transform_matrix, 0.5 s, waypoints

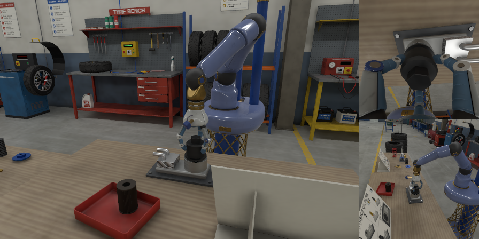R 507 -30 120, -1 0 -100, -54 -84 0, 64, tips 0 -40 146, 34 21 146, -35 20 146. Camera 1265 181 475, -90 -32 -30, -34 94 -1
matrix: 0.843 -0.539 -0.008 0.507 -0.539 -0.843 0.001 -0.030 -0.007 0.003 -1.000 0.120; gripper: 0.064; thumb: 0.000 -0.040 0.146; index: 0.034 0.021 0.146; middle: -0.035 0.020 0.146

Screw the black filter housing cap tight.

matrix: 0.244 -0.970 0.001 0.509 -0.970 -0.244 0.003 -0.030 -0.002 -0.001 -1.000 0.121; gripper: 0.049; thumb: 0.000 -0.028 0.143; index: 0.022 0.010 0.142; middle: -0.020 0.011 0.142
